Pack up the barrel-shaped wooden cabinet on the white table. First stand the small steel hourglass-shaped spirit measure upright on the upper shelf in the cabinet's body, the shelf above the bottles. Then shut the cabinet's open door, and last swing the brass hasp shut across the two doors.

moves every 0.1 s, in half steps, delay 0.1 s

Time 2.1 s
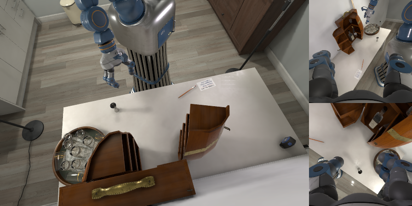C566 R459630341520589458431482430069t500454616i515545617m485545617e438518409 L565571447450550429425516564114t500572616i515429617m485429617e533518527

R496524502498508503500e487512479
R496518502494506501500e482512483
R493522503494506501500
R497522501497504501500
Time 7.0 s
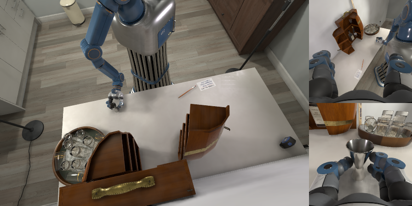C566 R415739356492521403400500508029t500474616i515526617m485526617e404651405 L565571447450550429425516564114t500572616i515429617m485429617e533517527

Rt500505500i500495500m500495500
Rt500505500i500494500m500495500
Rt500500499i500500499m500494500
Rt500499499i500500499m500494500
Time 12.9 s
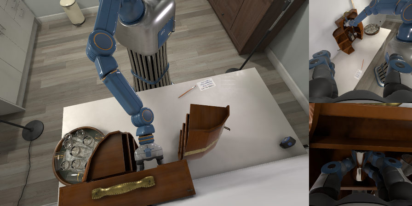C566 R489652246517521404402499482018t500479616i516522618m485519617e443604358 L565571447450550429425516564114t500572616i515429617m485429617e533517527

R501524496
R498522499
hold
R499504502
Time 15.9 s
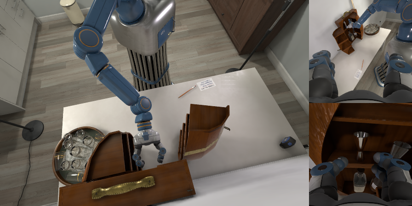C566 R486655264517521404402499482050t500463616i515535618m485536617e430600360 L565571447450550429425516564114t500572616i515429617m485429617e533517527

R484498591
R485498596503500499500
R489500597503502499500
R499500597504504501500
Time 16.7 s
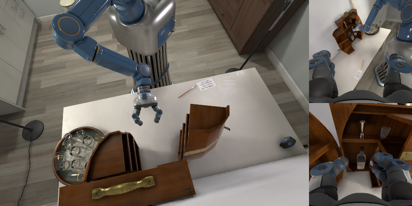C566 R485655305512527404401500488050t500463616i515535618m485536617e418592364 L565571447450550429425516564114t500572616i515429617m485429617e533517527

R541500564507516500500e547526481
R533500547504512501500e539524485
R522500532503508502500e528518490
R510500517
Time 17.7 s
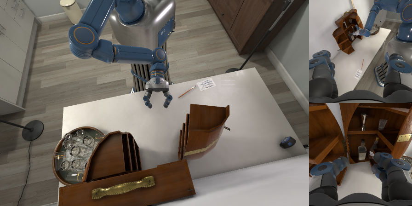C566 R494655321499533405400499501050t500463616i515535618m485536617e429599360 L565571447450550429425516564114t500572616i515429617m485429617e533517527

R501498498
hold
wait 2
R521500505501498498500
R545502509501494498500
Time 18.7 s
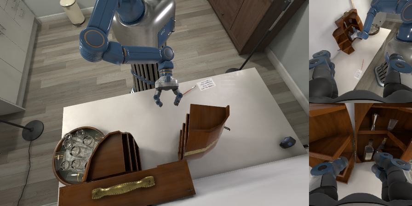C566 R509655323505533406400500494050t500463616i515535618m485536617e439602358 L565571447450550429425516564114t500572616i515429617m485429617e533517527

R603504522500484500500
R603504522501484498500
R607504517501484498500
R607504513500484500500
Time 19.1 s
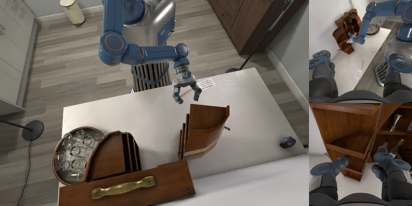C566 R532656328516534407401500483050t500463616i515535618m485536617e456606357 L565571447450550429425516564114t500572616i515429617m485429617e533517527

R606504505502486501500
R606502497503488499500e572512515
R604500489501488498500e570512519
R603502483500488500500e569514523
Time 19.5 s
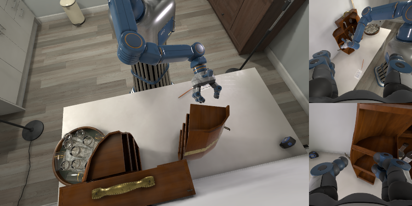C566 R556657329525534410404500473050t500463616i515535618m485536617e473609360 L565571447450550429425516564114t500572616i515429617m485429617e532517527

R604500479500488500500
R603500473500490500500
R599500466500490500500
R587500455500490500500
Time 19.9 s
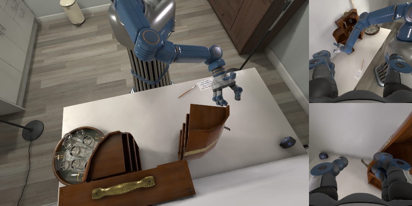C566 R579658324532535412406500465050t500463616i515535618m485536617e490611366 L565571447450550429425516564114t500572616i515429617m485429617e532517527

R551500433
R511500420
R465500442503502499500
R428500478506506499500
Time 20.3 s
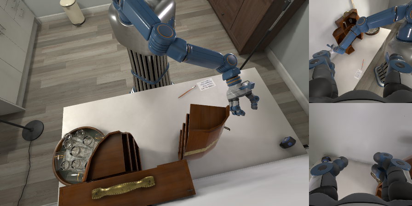C566 R592658311536535413408499462050t500463616i515535618m485536617e501612373 L565571447450550429425516564114t500572616i515429617m485429617e532517527

R408498514506510502500e416488452
R404498541509514504500
R400498548512518503500
R396496543512520503500i501502500
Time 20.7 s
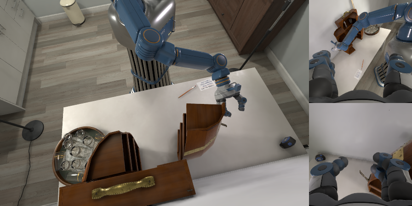C566 R575658314530540413405500468049t500463616i514534617m484533617e486610364 L565571447450550429425516564114t500572616i515429617m485429617e533517527

R393498536514522505500m501504501
R393500533517522504500e435494482
R392498530517524504500m500501501
R393496526515524503500
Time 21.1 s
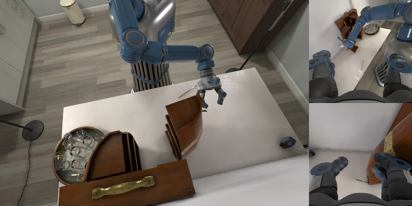C566 R553658323515550415402501483051t500463616i515536618m485536617e472607359 L565571447450550429425516564114t500572616i515429617m485429617e533517527

R392496516511520502500
R389500506506516502500m500499500e415490493
R386500497504508501500e402488498
R387500491e393480504
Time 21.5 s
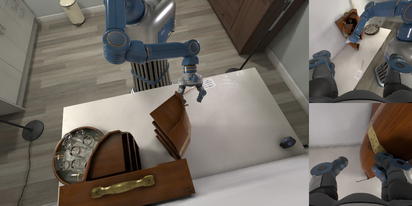C566 R530657327503557418400500497051t500463616i515536617m485536618e456604357 L565571447450550429425516564114t500572616i515429617m485429617e533517527

R391500482500498500500m500500499e393472512
R393500473500494500500e392464520
R397500463500492500500e396462528
R402500455500494500500e405464532
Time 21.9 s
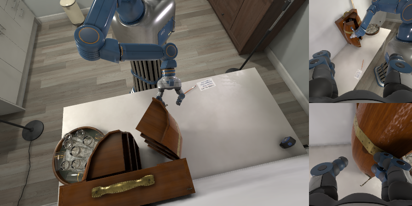C566 R506657323504557418400500495050t500463616i515535617m485535617e432598359 L565571448450550429425516564114t500572616i515429617m485429617e533518527

R413498450500494500500e420468535
R425498451500494500500 Le499502504
R440500454500494500500
R451498455500496500500
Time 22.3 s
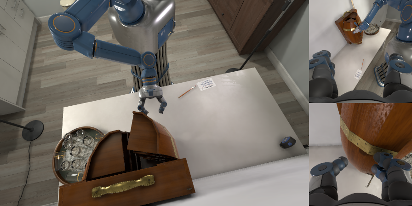C566 R487658313508558419400500490050t500463616i515536617m485536617e414591367 L565571447450550429425516564114t500572616i515429617m485429617e533518527

R459502460
R464498464500498500500
R473500469500496500500
R478500473
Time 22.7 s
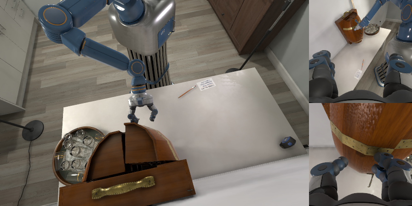C566 R477657304510558419401500488050t500463616i515536617m485536617e409587370 L565571447450550429425516564114t500572616i515429617m485429617e533518527

R483498476
R486498481500498500500e495504504
R492500490
hold
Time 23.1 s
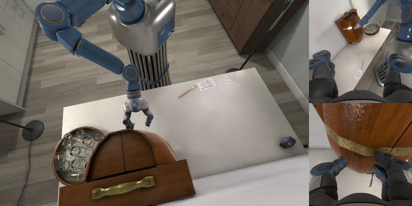C566 R473657299512558419401500486050t500463616i515535617m485536617e407586371 L565571447450550429425516564114t500572616i515429617m485429617e533518527

hold
hold
R508512513500506500500
R517528531500512500500i502503501
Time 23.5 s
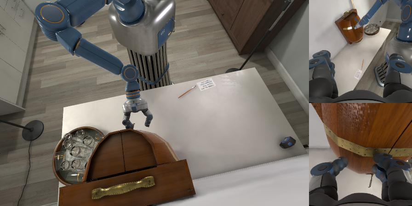C566 R473657299512558419401500486050t500463616i514534617m485536617e407586372 L565571448450550429425516564114t500572616i515429617m485429617e533518527

R525546549500518500500i501501500
R528560555500524500500
R521574544500524500500i499500500e540584481
R514584522500522500500e540590488
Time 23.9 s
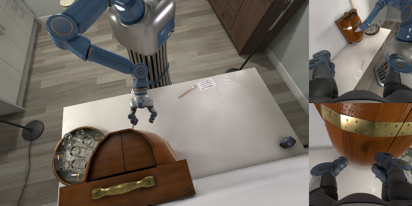C566 R478667308501558418400500499051t500463616i516536617m485536617e412597368 L565571447450550429425516564114t500572616i515429617m485429617e533518527

R504586501500520500500e538582494
R495582489500516500500e534570499
R482570490500512500500
R470554501500508500500
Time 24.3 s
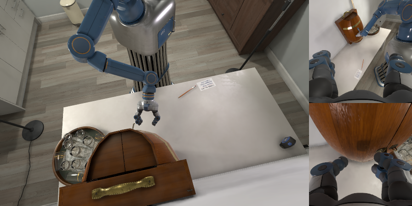C566 R479685309489557419401500514051t500463616i515536617m485536617e420614366 L565571447450550429425516564114t500572616i515429617m485429617e533518527

R457530509500500500500
R451510515500490500500
R454502514500484500500
R462500510500480500500
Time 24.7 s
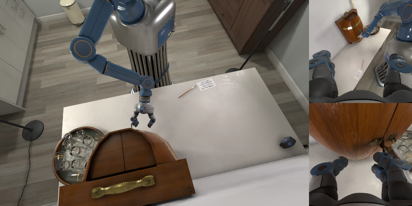C566 R471693311488557419401500514050t500463616i516534617m485536617e416617369 L565571447450550429425516564114t500572616i515429617m485429617e533518527

R467498506500478500500
R469498503501478498500i500503500
R471498500501478498500i501504500
R471498497500480500500e465484522
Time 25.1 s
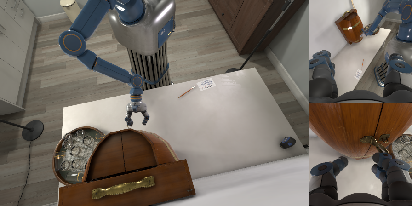C566 R464693312501557418400500499049t500463616i515534617m485536617e407611373 L565571447450550429425516564114t500572616i515429617m485429617e533518527

R473498494500480500500i501504501e469482520
R474498492500478500500i501504501e473480518
R476496489500478500500
R477496487500480500500
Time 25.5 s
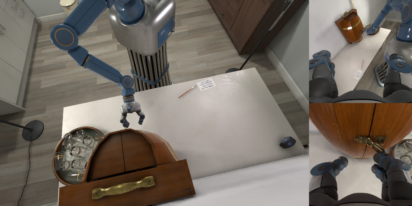C566 R459693311514558419401500483050t500463616i514535617m485536617e401608377 L565571447450550429425516564114t500572616i515429617m485429617e533517527

R479498485500482500500
R481498485500484500500i502504501
R481498485500484500500
R482496488500486500500
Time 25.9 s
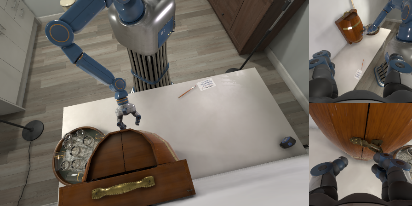C566 R455693309524558422404500470050t500463616i514535617m485536617e397605380 L565571448450550429425516564114t500572616i515429617m485429617e533517527

R482496498500492500500
R483496508i502506501
R488496499
R497496486i501506501
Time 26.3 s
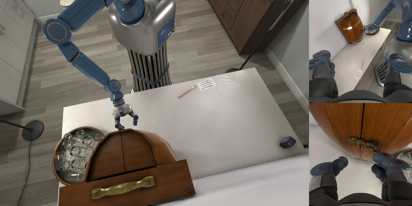C566 R452693309529558424407500464050t500463616i516535617m485536617e394605383 L565571447450550429425516564114t500572616i515429617m485429617e533517527

R504498481i499500500
R505500482i499498499
R505500489i499497499
Ri500496499
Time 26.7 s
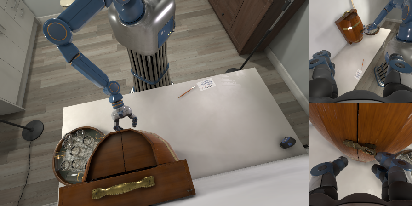C566 R452693305529558424407500464052t500463616i515539618m485536617e396605381 L565571447450550429425516564114t500572616i515429617m485429617e533517527

Ri500495499
hold
R502500501i501495499
R499500509i501494500
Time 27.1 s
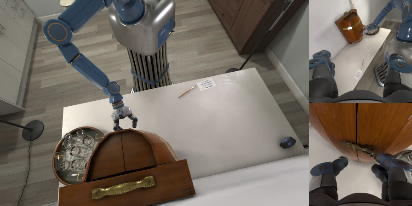C566 R452693305529558424407500464052t500463616i514539617m485536617e396605381 L565571447450550429425516564114t500572616i515429617m485429617e533517527

R496498517
R497498522i501494499
R500500522
R501500516i500498500
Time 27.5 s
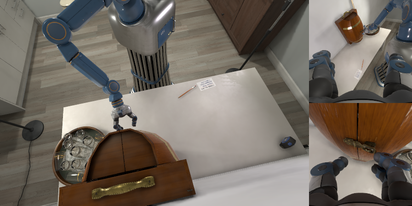C566 R451693308529558424407500464050t500463616i515535617m485536617e394605382 L565571447450550429425516564114t500572616i515429617m485429617e533517527

R506500509i499500500
R506500499i500502500
R504500491
R503500485i500502500
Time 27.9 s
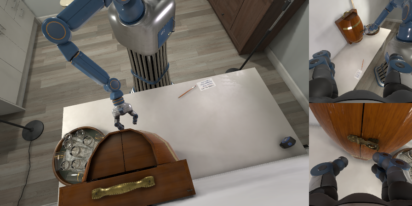C566 R452693310529558424407500464049t500463616i515534617m485536617e394605383 L565571447450550429425516564114t500572616i515429617m485429617e533517527

R502498482
R504498483
R503500485i501502501
R502500489
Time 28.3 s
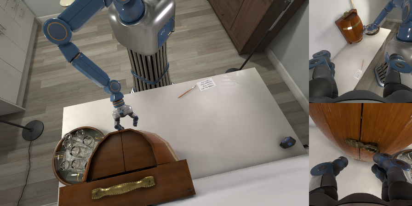C566 R453693306529558424407500464050t500463616i514534617m485536617e396605381 L565571448450550429425516564114t500572616i515429617m485429617e533517527

R503500492i502502501
Ri502502501
R499500497
hold
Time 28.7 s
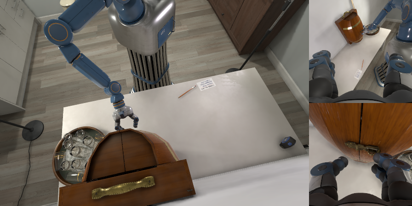C566 R453693305529558424407500464050t500463616i514535617m485536617e396605380 L565571448450550429425516564114t500572616i515429617m485429617e533517527

Ri503503501
R500498500t500498500i503506501m500503500
R497496512t500492500i503513501m500508501
R491492530t500487499i503520499m500513500
R489486551t500485500i501520499m500514500
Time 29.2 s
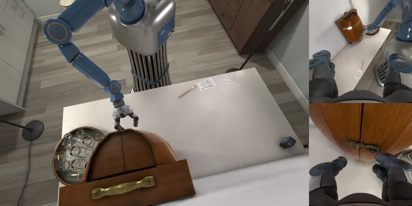C566 R453692307529558424407500464059t500459616i516541618m485540618e396604381 L565571447450550429425516564114t500572616i515429617m485429617e533517527

R488476564i499510499
R486466570t500494500i499502500
R486460570
R488462564i499498500m500502500
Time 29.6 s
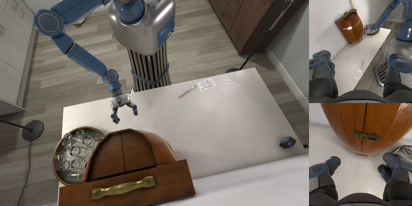C566 R450686321529558424407500464083t500447616i516554617m485551617e389599387 L565571447450550429425516564114t500572616i515429617m485429617e533517527

R490466554
R493474539
R495482525
R498492513e497488505
